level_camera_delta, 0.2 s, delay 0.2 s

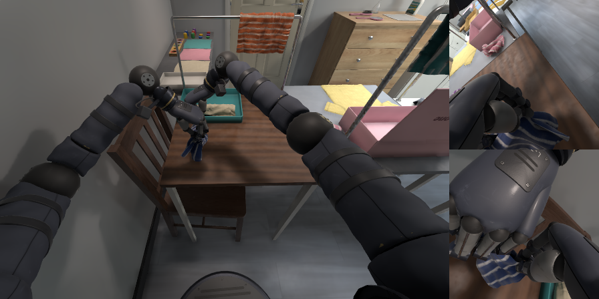R -99 410 517, -1 100 0, -100 -1 0, 0, tips 13 43 125, 21 52 126, 2 51 126, -12 46 122, -27 49 109. L -100 411 417, 0 100 0, -100 0 -1, 0, tips 14 -60 116, 21 -46 121, 2 -58 126, -13 -53 122, -27 -53 109. Base. Head -4 48. Camera 1347, 0 74 67, 100 0 0

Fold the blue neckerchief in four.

R499503501500500500500t508542475i497475487m503487493r500500500l500500500 L499503500t505485490i498511494m503513494r500502499l500500500 B500500500
